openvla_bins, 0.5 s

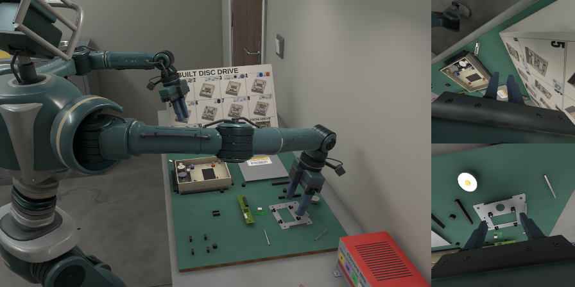R 227 171 1180, -26 88 39, 23 45 -86, 69. L -117 -99 1487, 29 91 30, 51 -41 75, 19. Base. Camera 762, -3 -88 -47

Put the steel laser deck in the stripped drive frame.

127 143 137 127 126 128 161 128 128 128 128 128 128 43 128 128 128
